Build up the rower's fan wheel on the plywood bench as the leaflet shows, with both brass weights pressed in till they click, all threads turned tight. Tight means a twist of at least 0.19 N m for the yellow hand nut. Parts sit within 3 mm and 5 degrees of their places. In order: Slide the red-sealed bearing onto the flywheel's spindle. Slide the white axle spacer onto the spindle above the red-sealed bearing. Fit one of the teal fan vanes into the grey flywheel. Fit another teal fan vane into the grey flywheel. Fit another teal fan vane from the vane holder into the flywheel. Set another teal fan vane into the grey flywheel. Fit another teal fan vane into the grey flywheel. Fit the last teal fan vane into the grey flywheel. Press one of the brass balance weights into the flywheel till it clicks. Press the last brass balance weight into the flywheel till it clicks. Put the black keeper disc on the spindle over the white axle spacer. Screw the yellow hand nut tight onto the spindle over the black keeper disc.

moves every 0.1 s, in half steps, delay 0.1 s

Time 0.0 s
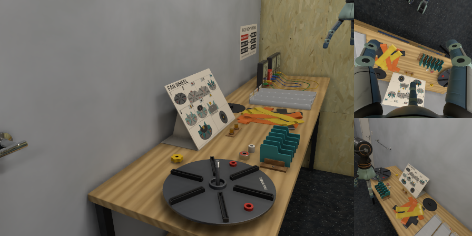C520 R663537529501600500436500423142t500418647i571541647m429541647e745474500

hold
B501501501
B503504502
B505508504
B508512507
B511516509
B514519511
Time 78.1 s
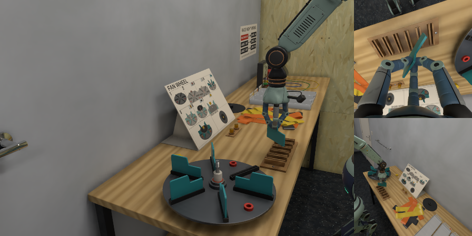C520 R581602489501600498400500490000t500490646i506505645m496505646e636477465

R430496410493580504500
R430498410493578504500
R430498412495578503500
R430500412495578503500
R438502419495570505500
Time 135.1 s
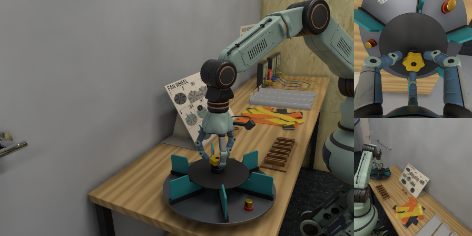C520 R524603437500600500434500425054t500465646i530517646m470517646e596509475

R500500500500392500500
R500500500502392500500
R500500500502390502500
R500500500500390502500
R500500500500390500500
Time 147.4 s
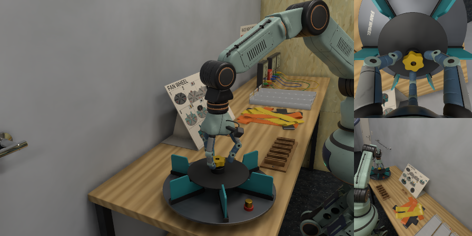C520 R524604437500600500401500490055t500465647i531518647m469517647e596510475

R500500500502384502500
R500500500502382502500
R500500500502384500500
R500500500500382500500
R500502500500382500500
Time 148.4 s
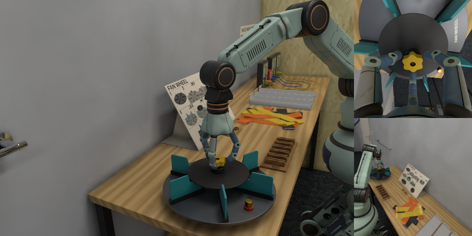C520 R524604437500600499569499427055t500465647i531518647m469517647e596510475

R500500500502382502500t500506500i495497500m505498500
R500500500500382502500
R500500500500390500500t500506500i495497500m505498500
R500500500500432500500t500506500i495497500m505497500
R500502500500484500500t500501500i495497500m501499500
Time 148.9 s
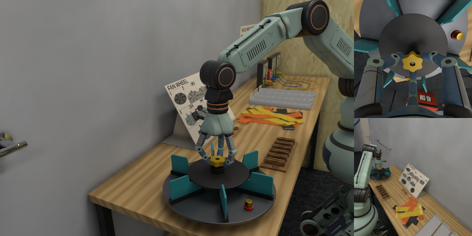C520 R524604437500600500597500523045t500470647i526515647m473516647e596510475

R502502502500546500500t500502499i498499499m502499499
R502502502500594500500t500507497i492496497m508495497
R500502500500614500500t500513495i487494494m514492494
R500502500498618498500t500516494i483492492m518489492
R500500500498616498500i484492493
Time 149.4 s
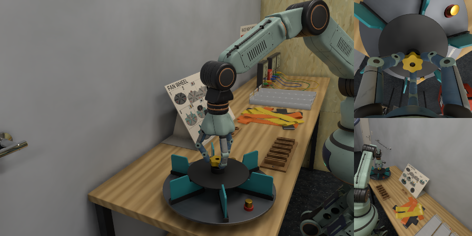C520 R524604437500600500591500458041t500471646i524513646m475516646e596510475

R500500500500616500500
R500500500500618500500
R500500500498618498500m516487493
R498500500498618498500
R498500500500618500500
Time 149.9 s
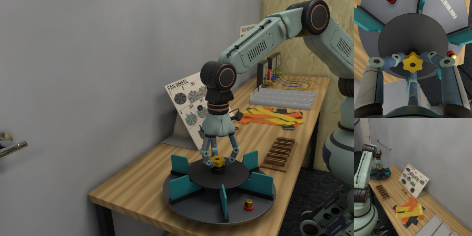C520 R524605437500600500502500400041t500472646i524513646m475516646e596510475

R498500500500616500500
R498500502498618498500
R498500502498618498500
R498500502498616500500i483493493m516486492
R500500502500616500500
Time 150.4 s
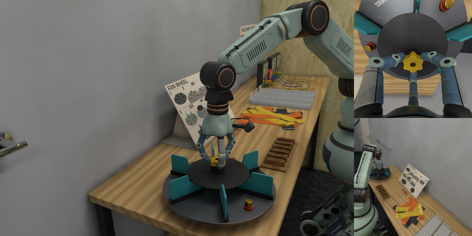C520 R524605436500600500406500465041t500472646i524513646m475516646e596510475

R501500504500616498500
R501500504498618498500
R501500504498618500500
R501500504500620500500
R501500504500618500500
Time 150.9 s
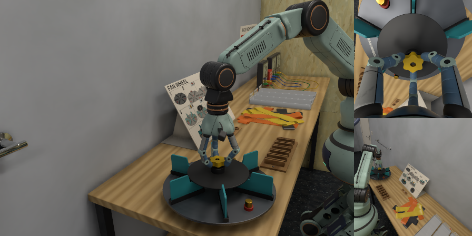C520 R524605436500600500420500560041t500472646i524514646m475515646e596510475

R503500503498616500500
R503500503498616498500
R503500503500618498500
R503500503500618498500t500514495i482493492m515487493
R502500502500616500500
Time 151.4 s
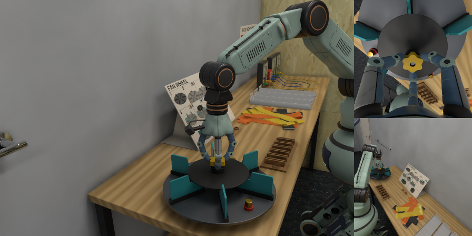C520 R524605437500600500518500598041t500471646i524513646m475515646e596510475

R504500501500610500500
R504500501500568500500
R502500500500526500500
Ri484494494
hold
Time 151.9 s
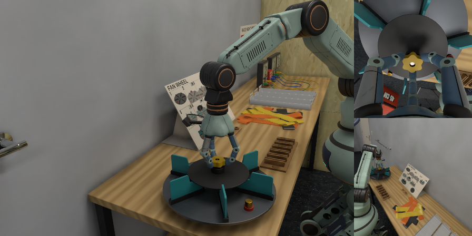C520 R524605437500600500574500567041t500471646i523514646m475514646e596510475

Rt500511496i488495495m512491495
R502498500t500504499i496498499m504497499
R502496500t500499500i501500500m499500500
Rt500497500i503502500m497502500
R502498500500492500500t500495500i504503500m496502500
R502500500500454500500
R500500500500412500500i503502500m498501500
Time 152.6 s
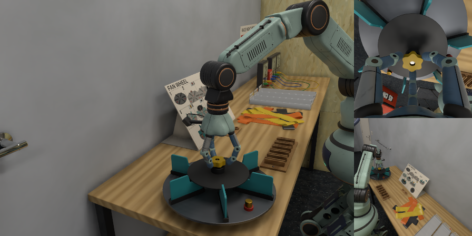C520 R524604437500600500569500572049t500467647i527516646m471516646e596510475

R500500500502396500500m499501500
R500500500502394502500i502501500
R500500500500392500500
R500500500500392500500
R500502500500394500500
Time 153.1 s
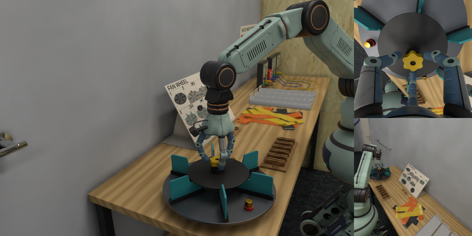C520 R524604437500600500477500597053t500465647i530517646m470517646e596510475

R500500500502394500500
R500500500502392502500
R500500500500392502500
R500500500500394500500
R500500500502392500500
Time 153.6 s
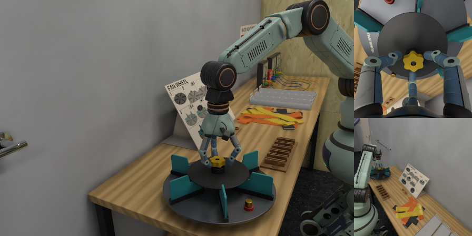C520 R524605437499600500405500532054t500465647i530517646m470517646e596509475

R500500500502392500500
R500500500500394500500
R500500500500394500500
R500500500502392502500
R500500500502392502500
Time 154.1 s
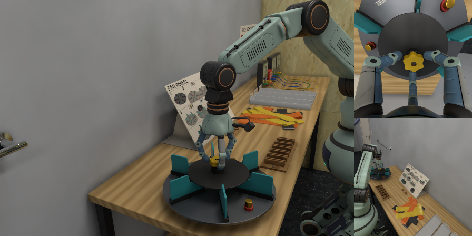C520 R524604437500600500423500436054t500465647i530517646m470517646e596510475

R500500500500392500500t500506500i496498500m504498500
R500500500500394500500
R500500500502400500500t500506500i496498500m504498500
R500500500502438500500t500506500i496497500m504498500
R500502500500486500500t500506500i496497500m500501500
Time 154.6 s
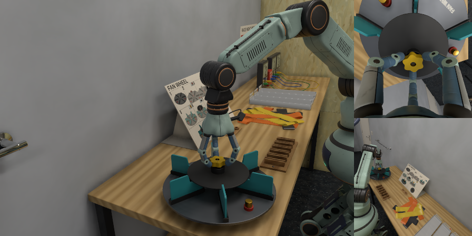C520 R524604437500600500508500400045t500471647i526516646m473515647e596510475

R500502500500542500500t500502500i500499500m501500500
R500502500500586500500t500506497i494496497m508496497
R500502498498606500500t500510495i487494494m514491494
R500500498498608500500t500513494i482492492m517489492
R500500500500608500500i483493493m516490493
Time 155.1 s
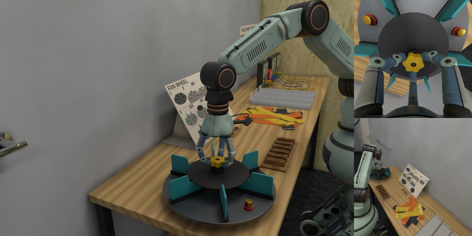C520 R524605437500600500450500414040t500473646i525513646m475515646e596510475

R500500500500608498500
R498498500498610498500m515490494
R498498500498610500500
R498498500498608500500
R498498502500608500500i482494493
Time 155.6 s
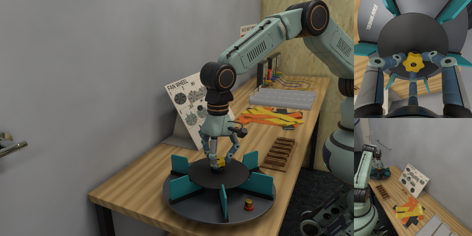C520 R524605436500600500400500499040t500474646i525513646m475515646e596510475

R498498502500608500500
R498498502498610500500
R500498502498608500500
R498498502498610500500i481497493m512488494
R498498502500608500500i479499493m510486494
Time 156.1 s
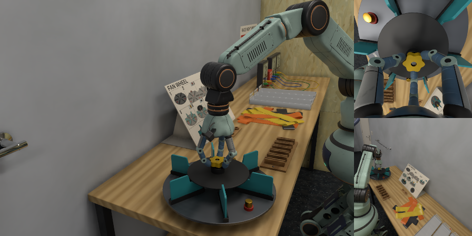C520 R524605436500600500447500585040t500473646i528510646m478517645e596510475

R499500504500604498500i477503493m508481494
R501500504500566500500i477509494m507477494
Rm508477493
Rm507477493
hold
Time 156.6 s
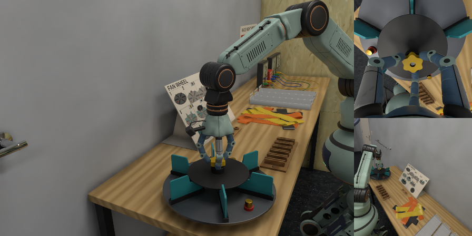C520 R524605436499600500502500600040t500472646i525510645m478519646e596510475

Rt500511496i486500496m508485495
R505498503t500504499i495501499m502495499
Rt500499500i501500500m499501500
R504496501t500497500i502502500m497502500
R502496502t500496500i503503500m495502500
R502492502t500495499i504506500m493501500
R500484500t500494500i505508501m493499501
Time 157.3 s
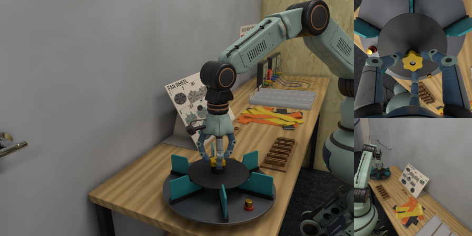C520 R524604437500600500503500600048t500468647i529511646m475521646e596510475

R500474500t500484500i513512501m484504501
R502464502t500482500i515512500m483506500
R507456503m486506500
R514452507t500493500
R527450513i503502500m496501500
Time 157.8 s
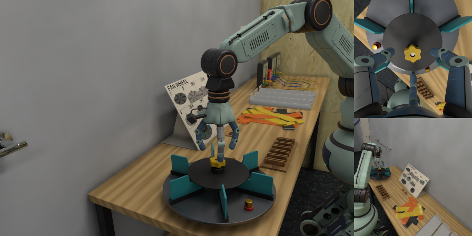C520 R525594437499600500503500600088t500448646i545526646m456526647e600505477

R541448518
R548450523
R550454524
R541460522
R532468516
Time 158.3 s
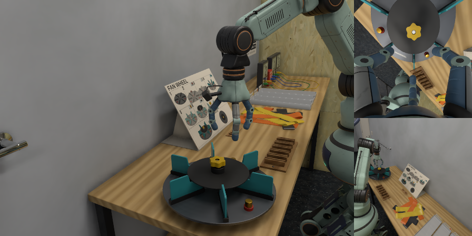C520 R537582442499600500503500600090t500447647i546527646m454526646e609494482

R518480508
R507488503
hold
hold
hold
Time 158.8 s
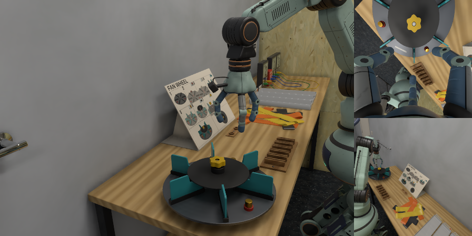C520 R540577444500600500503500600090t500447647i546527646m454526646e614491485

hold
hold
hold
hold
hold
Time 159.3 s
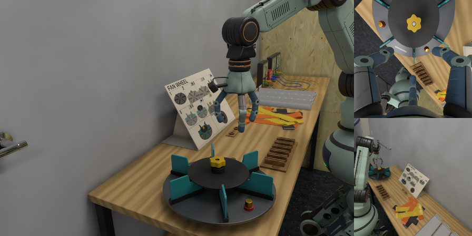C520 R540577444500600500503500600090t500447647i546527646m454526646e614491485

hold
hold
hold
hold
hold
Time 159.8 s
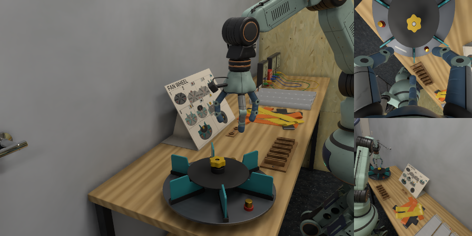C520 R540577444500600500503500600090t500447647i546527646m454526646e614491485

done
